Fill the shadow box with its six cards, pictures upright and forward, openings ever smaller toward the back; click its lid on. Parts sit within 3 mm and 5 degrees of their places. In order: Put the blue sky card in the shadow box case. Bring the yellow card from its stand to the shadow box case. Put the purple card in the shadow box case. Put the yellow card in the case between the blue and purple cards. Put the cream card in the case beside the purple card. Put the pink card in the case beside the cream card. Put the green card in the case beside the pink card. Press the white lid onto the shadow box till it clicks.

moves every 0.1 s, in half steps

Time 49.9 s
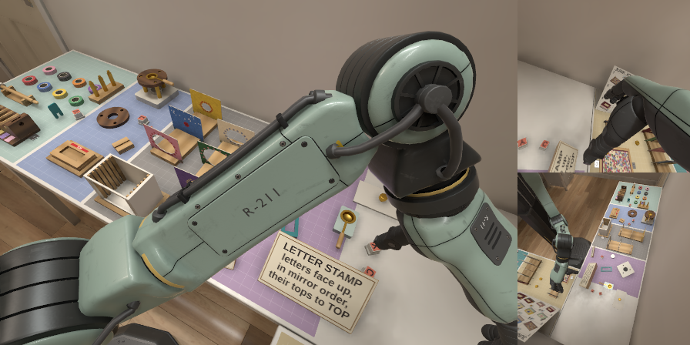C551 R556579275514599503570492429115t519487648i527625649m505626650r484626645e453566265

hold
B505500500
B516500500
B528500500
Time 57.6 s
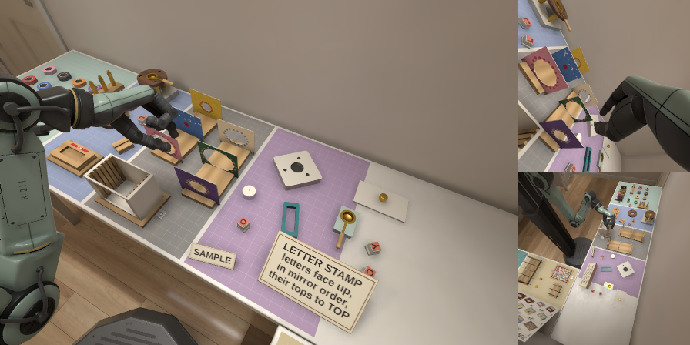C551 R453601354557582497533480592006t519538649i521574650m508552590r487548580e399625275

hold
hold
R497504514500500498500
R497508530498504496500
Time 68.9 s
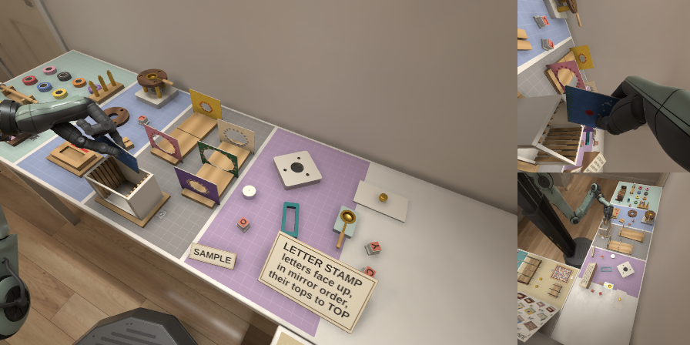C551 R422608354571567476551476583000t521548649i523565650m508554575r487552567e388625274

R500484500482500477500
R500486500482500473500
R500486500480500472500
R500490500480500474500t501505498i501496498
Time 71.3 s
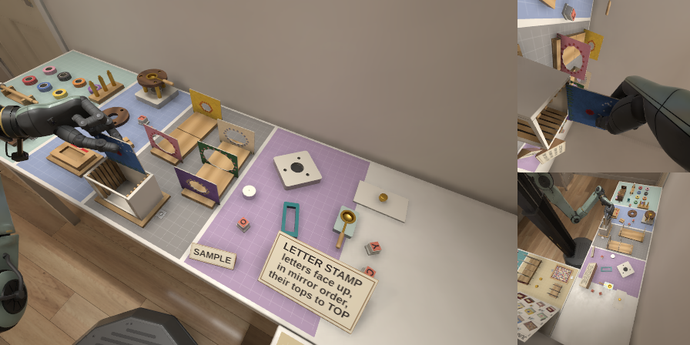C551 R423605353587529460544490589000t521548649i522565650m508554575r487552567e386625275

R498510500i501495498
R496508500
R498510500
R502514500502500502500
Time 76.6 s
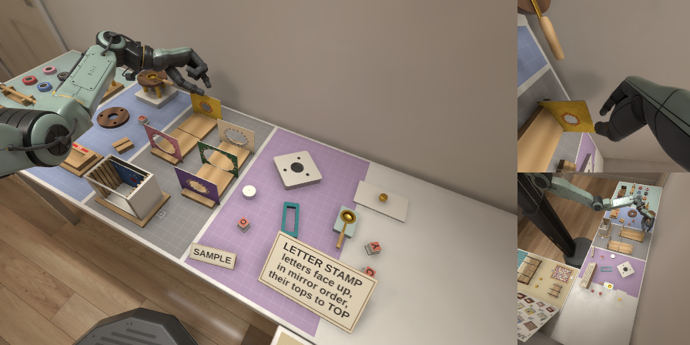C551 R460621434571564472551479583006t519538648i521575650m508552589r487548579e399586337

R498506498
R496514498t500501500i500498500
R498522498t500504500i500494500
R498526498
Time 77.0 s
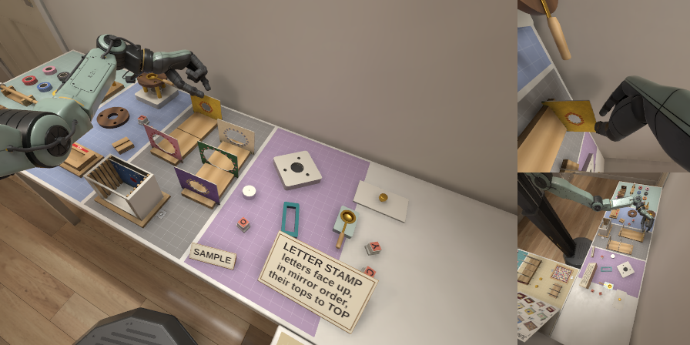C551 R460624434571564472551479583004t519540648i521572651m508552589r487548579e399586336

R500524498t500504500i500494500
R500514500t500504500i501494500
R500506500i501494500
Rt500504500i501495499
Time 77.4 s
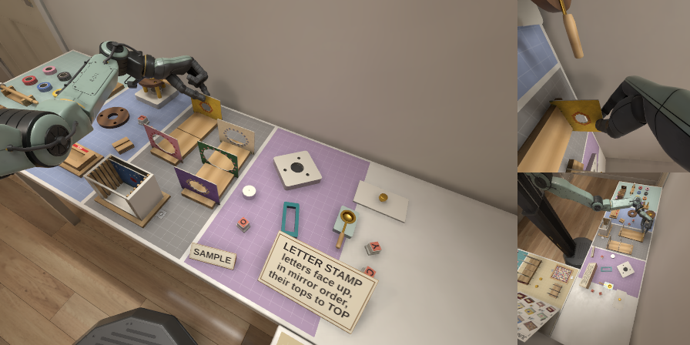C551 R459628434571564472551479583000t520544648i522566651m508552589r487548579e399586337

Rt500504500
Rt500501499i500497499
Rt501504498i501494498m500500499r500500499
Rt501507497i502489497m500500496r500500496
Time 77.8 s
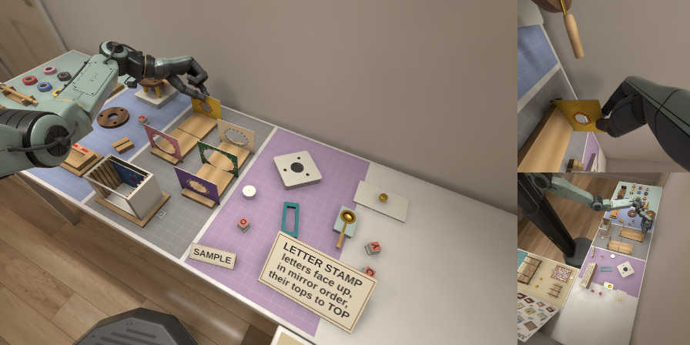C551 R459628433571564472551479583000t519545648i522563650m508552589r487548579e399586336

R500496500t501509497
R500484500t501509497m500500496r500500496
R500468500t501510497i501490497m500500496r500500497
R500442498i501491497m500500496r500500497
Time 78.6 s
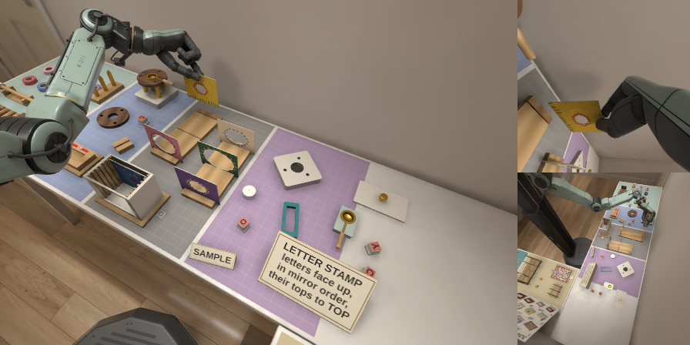C551 R458605430571565473551479584000t519545648i523561650m508553579r487550571e398589334

R471440438498500498500m500501497r500501497
R464462425498500498500
R459478415498500496500
R454492408
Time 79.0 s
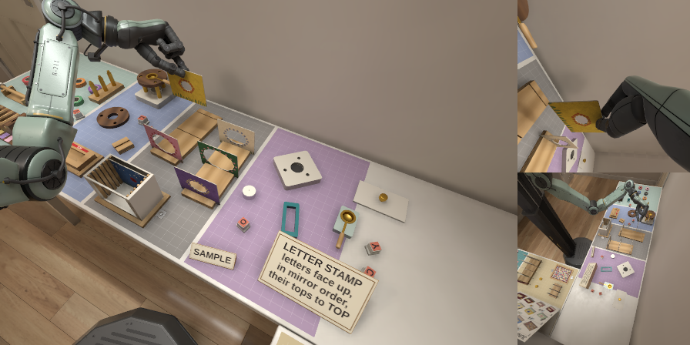C551 R450596414573564474549479584000t519545648i523561650m508554576r487551568e394600324

R452498404498500496500
R452502404
R454502406496502498500
R452502406496502498500
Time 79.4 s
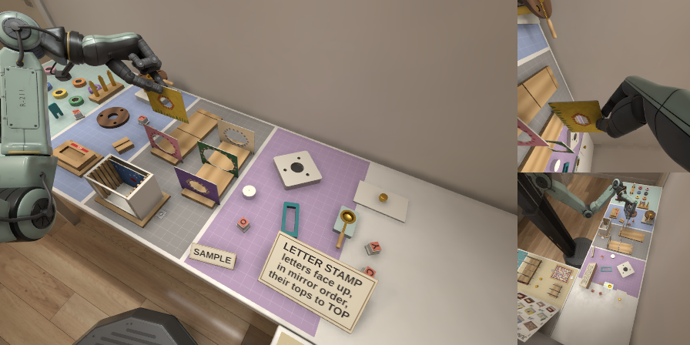C551 R440595393574562474548478585000t519545648i523561650m508554576r487551568e390611310

R452502406496502496500
R452502406496500496500
R452502406
R454502406498502498500
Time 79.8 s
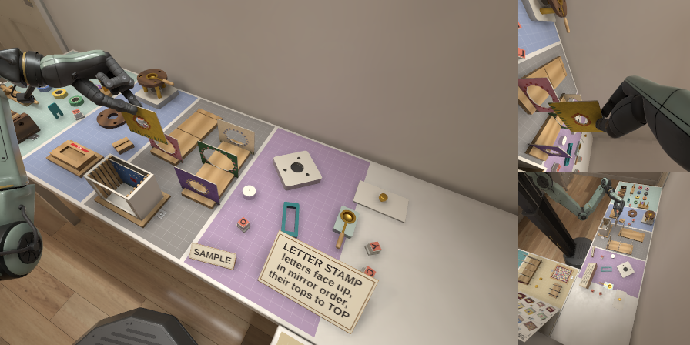C551 R429595373575561475546479586000t519545648i523561650m508554576r487551568e386619295

R454502408498502498500
R459502417496502498500
R466502435496502498500
R478506458
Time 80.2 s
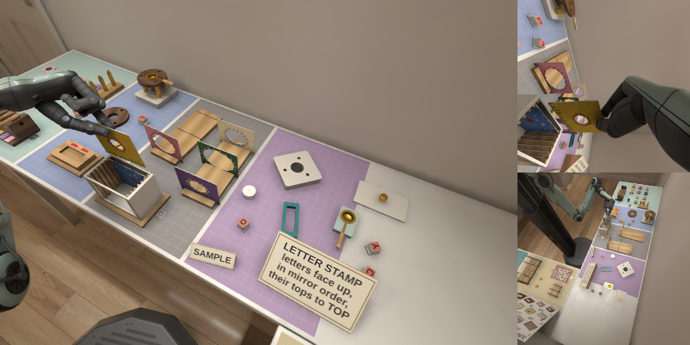C551 R420595355576559475545479587000t519545648i523561650m508554576r487551568e384623282

R490512479
R496512494
R498508500
hold
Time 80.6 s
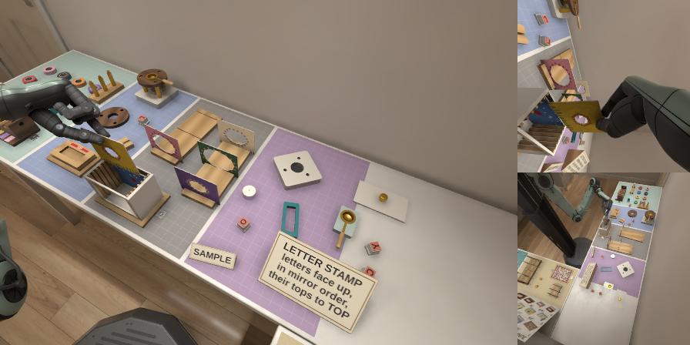C551 R419597352576559474546479586000t519545648i523561650m508554576r487551568e385624279

Rt502511497i501492497r500501500
hold
hold
R502504502502500500500
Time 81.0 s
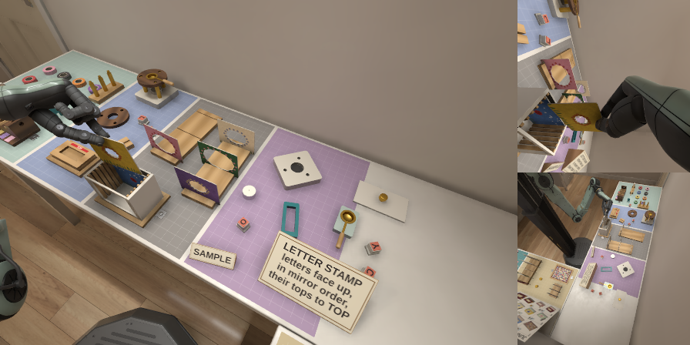C551 R419597352576559473546479586000t519544649i523560649m508554576r487551568e385623279

R502508502502500502500
R502510502502502502500
R502510502502502502500i501494498
R500512500
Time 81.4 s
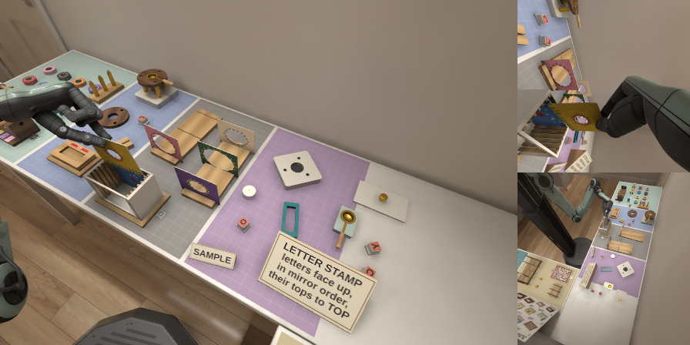C551 R419599353575560474547478585000t519544649i523560649m508554576r487552568e385624279

R500512500
R498510502
R496508502
R498510500
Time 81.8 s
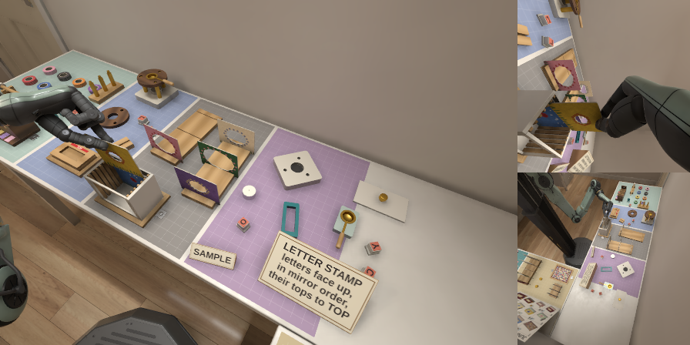C551 R419602353575560474547478585000t520544649i523560650m508554576r487552568e386624277

R502516498502500504500
R508528497504500506500
R510540495505500508500
R508552495503500508500
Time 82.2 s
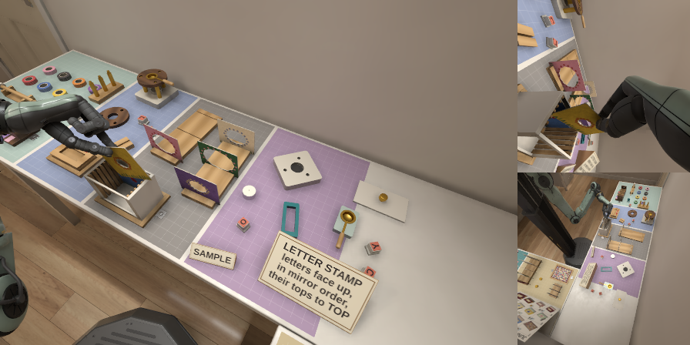C551 R420608353573564475548478585000t519545649i523560650m508554576r487552568e387625273

R506560496502500506500
R504560498
R506554498t504509498i501496499
R506540498t501503499i500499500
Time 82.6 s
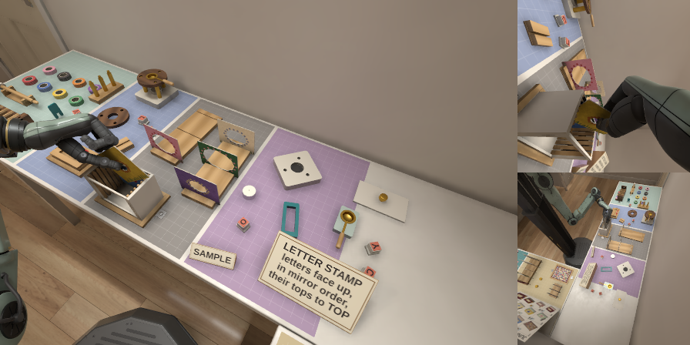C551 R420619352571566476549478585000t518546648i523558649m508554574r487552568e390626266

R502524500t499498500i499503501
R502518502m500500503
Rt500499500i499503501
R506508498t501499500i500502501m500500503
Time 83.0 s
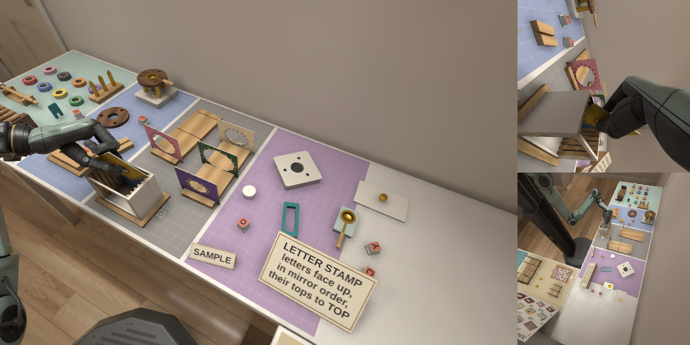C551 R420622352571566475549479585000t517542649i523561650m508555574r487552568e390626266

Rt501498500i500503501m500499502
Rt501494500i499508501m500499503r500499503
Rt501490500i497517502m500497507r500498507
Rt501494500i498512500m500498513r500497508
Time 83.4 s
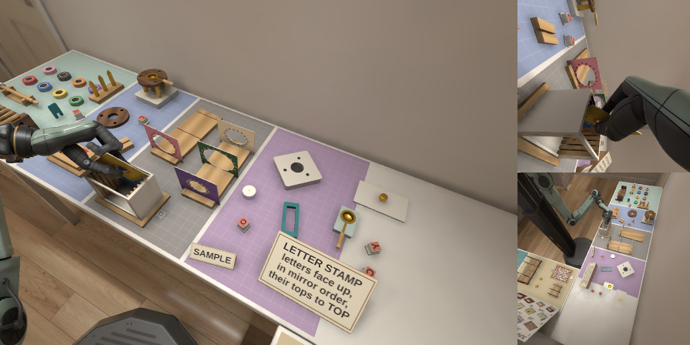C551 R421622352571566476549479585004t518536649i522566651m508553579r487550571e390626265

R500496500t501498500r500497505
R504486500t501502500r500498506
R510476499t501503500i500501499r500500505
R530466499500498502500t500503500r500501505
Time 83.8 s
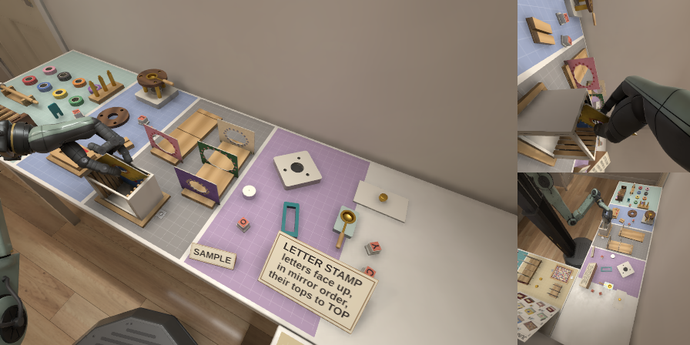C551 R422620352571566476549479585009t519535649i521574650m508552589r487547578e390626266

R554462497t500503500r500501502
R578476495502498502500i500501500
R592494494502498502500r500500499
R598502494502498504500
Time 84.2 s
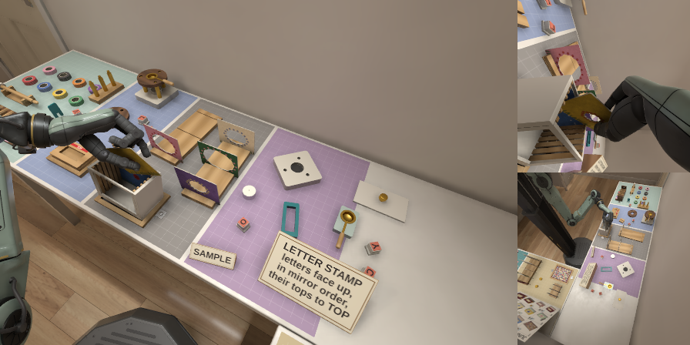C551 R437614351570568477548479585008t519536649i521574650m508552590r487549580e392626266

R600502496
R598504494502496502500
R588510495502496502500
R566520494
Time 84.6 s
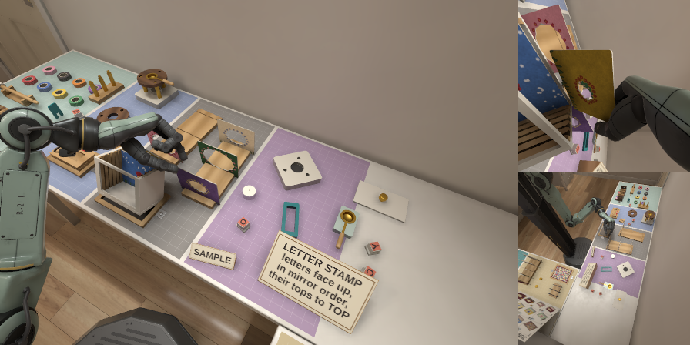C551 R458615350568570479547480586006t519538649i521574650m508552590r487548579e395626264

R542528496
R520528498
R506518501
R500512500
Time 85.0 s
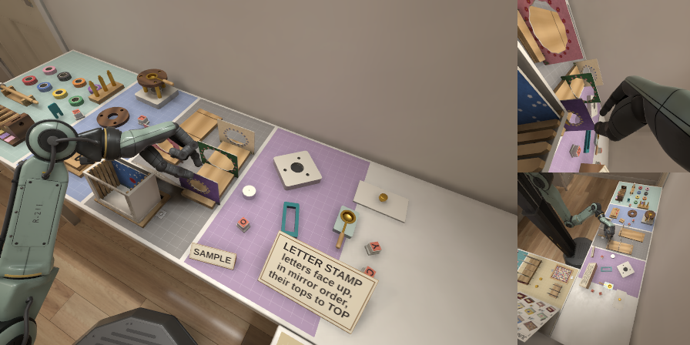C551 R464620350569570479547479586006t519538649i521574650m508552590r487548579e395627262

hold
hold
R500502502
R498508504500498502500
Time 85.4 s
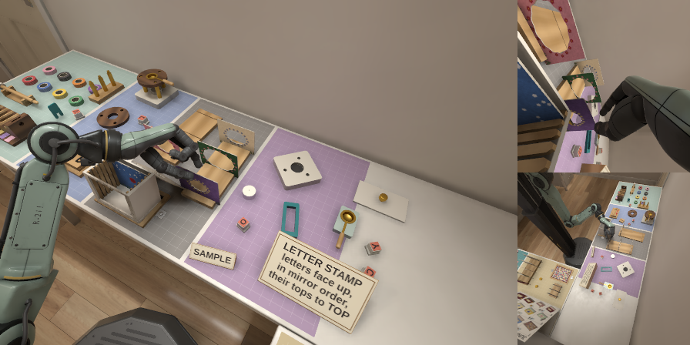C551 R464621350569570480547479586006t519538649i521574650m508552590r487548579e395627261

R499516506t500502500i500499500
R501522506t500506500i500495500
R500526504
R500522502t500505500i501495500
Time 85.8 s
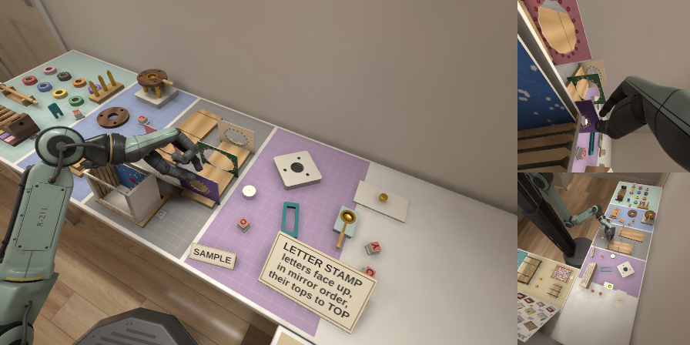C551 R464626351568570480546480586000t520542649i521570650m508552590r487548579e395627260

R500514500t500505500i501495500
R500508500t500505500i501495500
Rt500505500i501495500
Rt500502499i500497499
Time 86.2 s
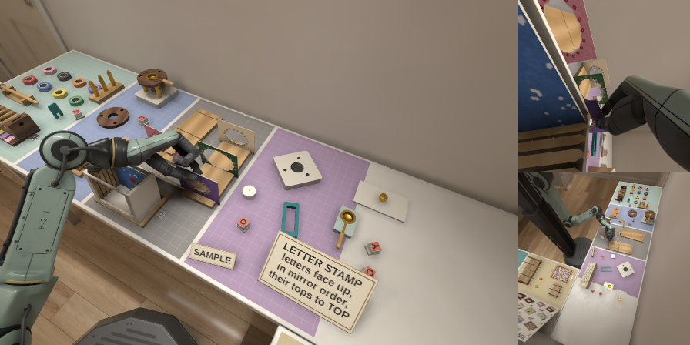C551 R464628351568570480546479586000t519547649i522566651m508552590r487548579e394627259

Rt501505498i501494498m500500498r500500498
Rt501509496i501491496m500500496r500500496
Rt501510496i501491496
R500496500t501510497i501491497m500500496r500500496
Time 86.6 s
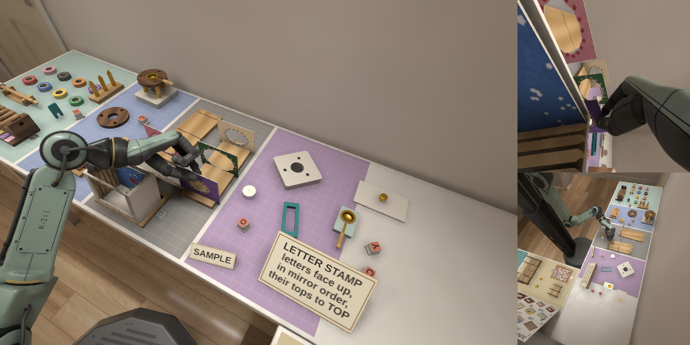C551 R464628351568570480546480586000t519548648i522564650m508552586r487548576e394627259

R500484500m500500496r500500497
R500466500m500500496r500500497
R498440500m500500496r500501497
R494416501
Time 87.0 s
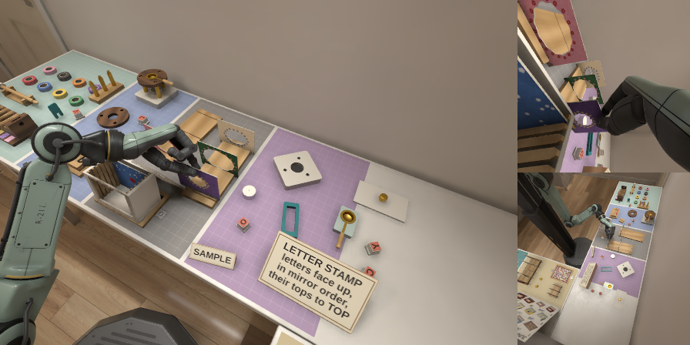C551 R463620351568570480546479586000t519549648i522565650m508552581r487549572e395627262

R482406500m500500496r500501497
R466406499
R442420499498502498500m500501497r500501497
R420438499498502496500
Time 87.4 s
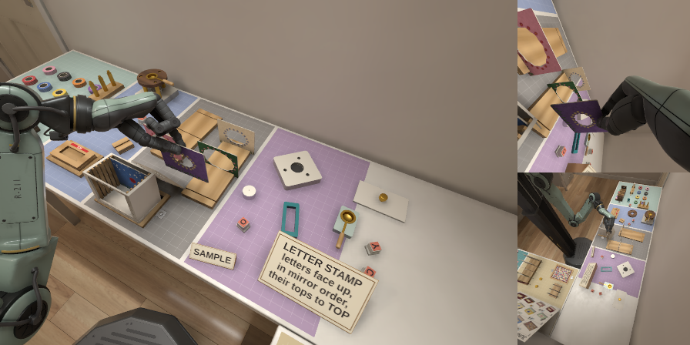C551 R456601351569570480546479586000t519549648i522564650m508553577r487550569e396625274

R403462498496502496500
R395482497496504496500m500501499r500501499
R391494497498504496500
R396500499498502496500
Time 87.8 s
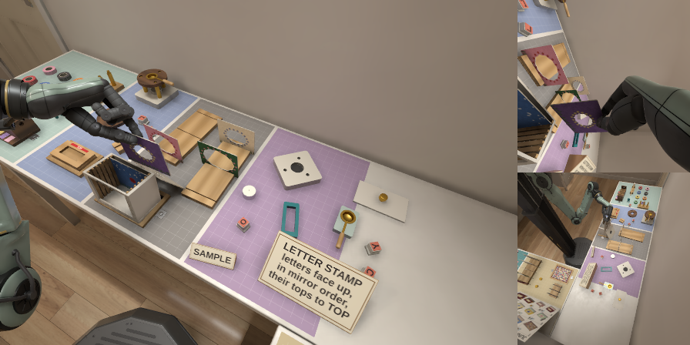C551 R434595350571567478546479586000t519549648i522564650m508554576r487551567e390624278

R409502498496502496500
R430504498
R456508500498502500500
R480512500
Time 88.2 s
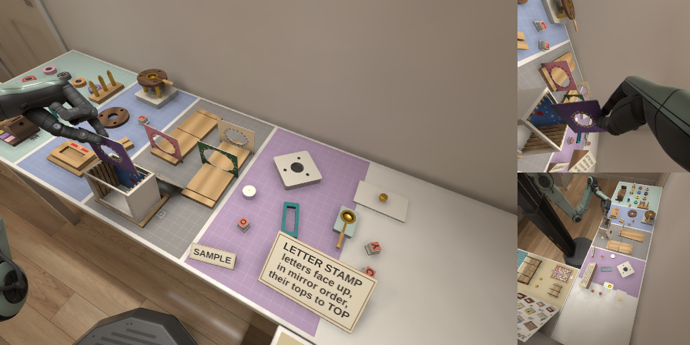C551 R419595350572566477546479586000t519549648i522564650m508554576r487551567e385624279

R494510501
R500506500
R500502500
hold
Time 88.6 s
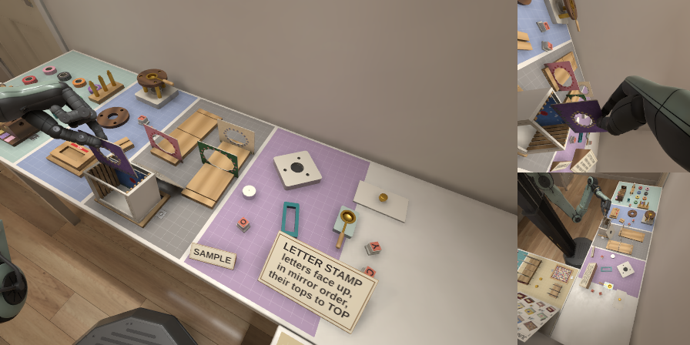C551 R418597350572566476547480586000t519549648i522564650m508554576r487551567e385624279

hold
R505504512492502505500
R510508523487502509500
R508510523487502509500
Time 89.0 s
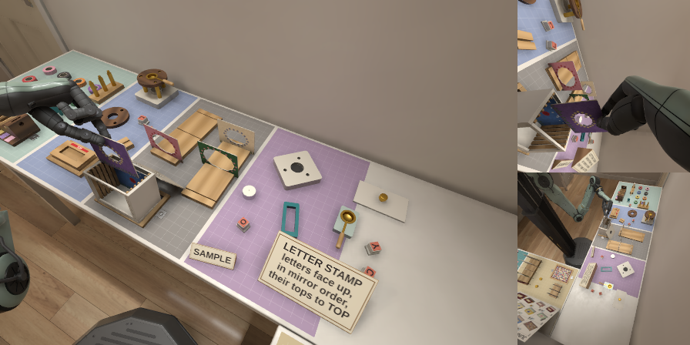C551 R419599353569567471549487586000t519549648i522564650m508554576r487551567e385623283

R505510516491500507500
R502504506496500502500
R500500500
hold
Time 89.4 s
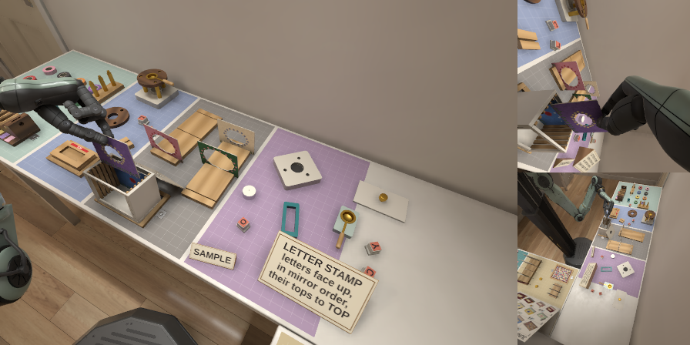C551 R419599354567567469549491587000t519549648i522564650m508554576r487551567e385622286

hold
R502502500
R502504498
R502506498
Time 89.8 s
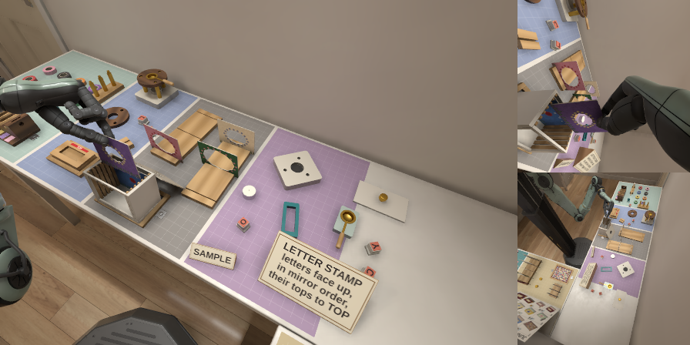C551 R419600354567567469549491587000t519549648i522564650m508554576r487551567e385622285

R500508500
R498508500
R496506500
hold
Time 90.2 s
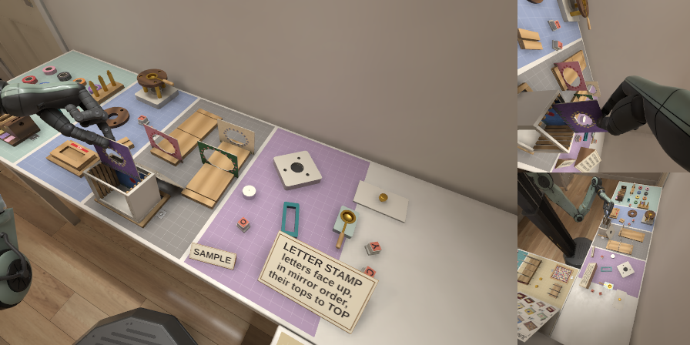C551 R419602354567567469549491587000t519549648i522564650m508554576r487551567e385622284

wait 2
R498500500
R496500500
R496502500
hold
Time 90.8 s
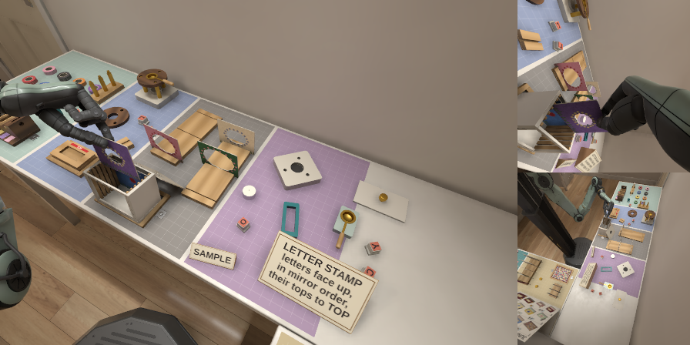C551 R418602354567567469549490587000t519549648i522564650m508554576r487551567e385622284

R500502500
hold
hold
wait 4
R502504498500498502500
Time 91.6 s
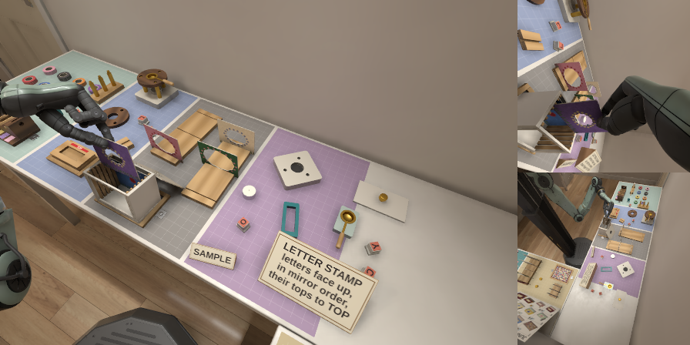C551 R418602354567567469549491587000t519549648i522564650m508554576r487551567e385622284

R504508498
R506512496502500504500
R506516496502502506500
R506518496502502506500t503509497i502490496
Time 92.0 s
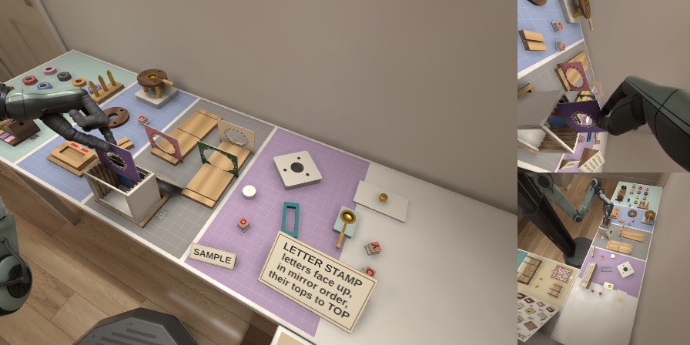C551 R419605353565570470549491587000t519549648i522564650m508554576r487551567e386623282

R504516496502500504500
R502510496
hold
hold
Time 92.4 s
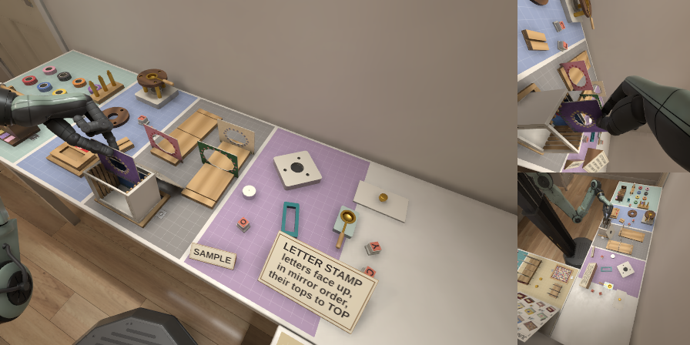C551 R420607352564571471549491586000t520548648i523564650m508554576r487551567e387624280

hold
R500510500502502504500
R502522498
R501538494502500504500
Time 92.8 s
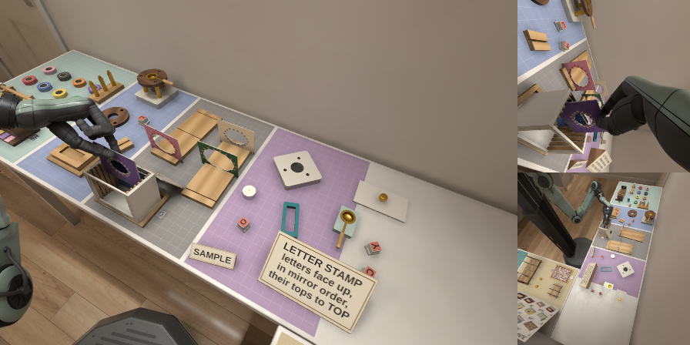C551 R420611352563572471550491586000t520548648i523564650m508554576r487551567e387624278

R497548492
R497548492
R498540496t501507498i501493498
R498526498t500502499i500498499
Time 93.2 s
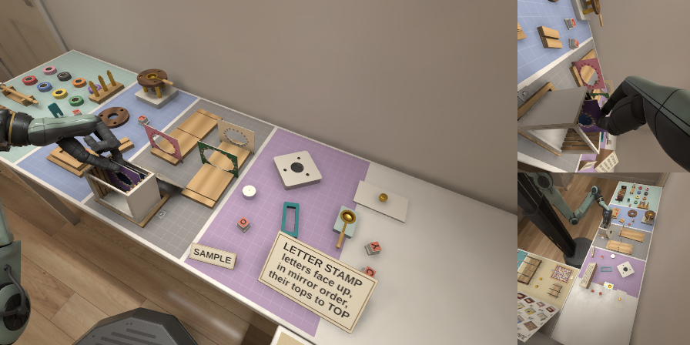C551 R419620351562573471550491586000t520548648i523565650m508554576r487551567e389626271

R498514498t500499500i500500499
R500506498i500501500
R500502500t500499500
Ri500501500
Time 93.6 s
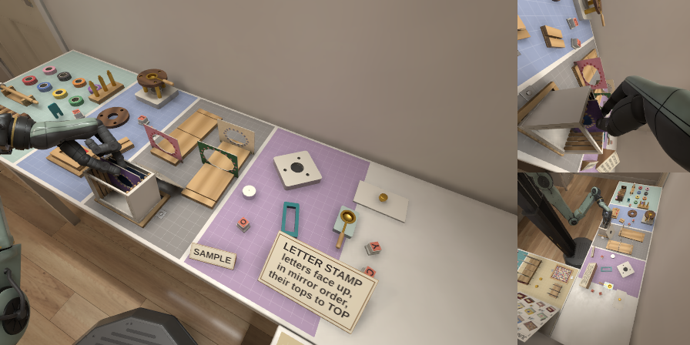C551 R419621351562573472550491586000t519546649i522566650m508554576r487551567e390626269

Rt501497500i500503500
Rt500493500i499507500m500498503r500499504
Rt500493500i499507500m500499505r500498506
Ri499505500m500499509r500499506
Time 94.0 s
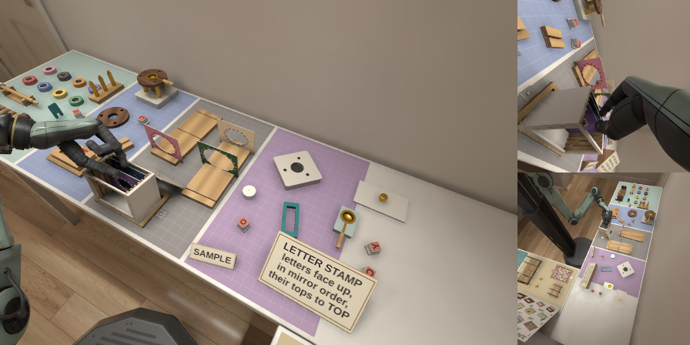C551 R419621351562573472550491586004t520540649i522573650m508553580r487550572e390626269

R500498500m500500508r500499507
R500486500t500499500m500501505r500499506
R502472500500500502500m500500503r500499505
R508464497505502508500m500500503
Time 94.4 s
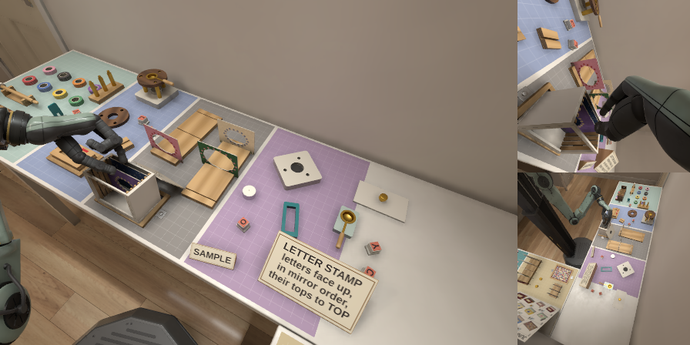C551 R419617351561574472550491586006t520539649i521574650m508553587r487548579e389625271

R516462497509502513500
R526474496514502521500m500500502
R532492493516502527500
R533502491518502529500
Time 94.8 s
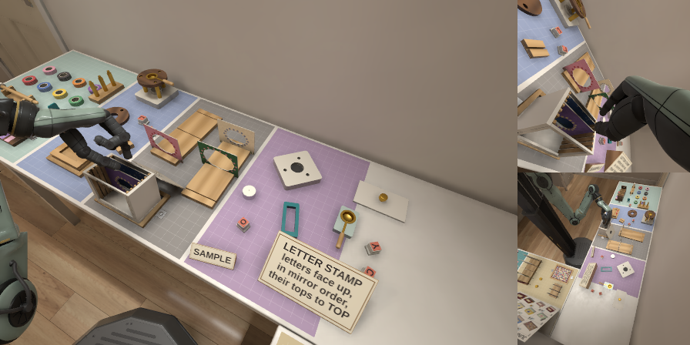C551 R425614350547586480553491584006t520539649i521574650m508553589r487548579e391625273

R534502493520502526500
R534502493520502526500
R534502493518502529500
R534504493518502529500
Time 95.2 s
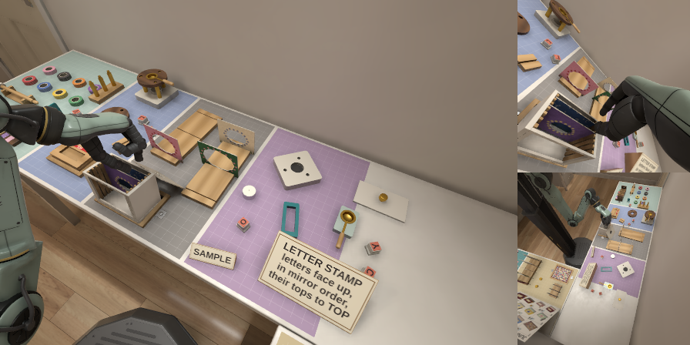C551 R431615349526596493556491582006t520539649i521574650m508553589r487548579e395626270

R534504493518502527500
R533504491520502526500
R533504491520502528500
R533504491518502529500
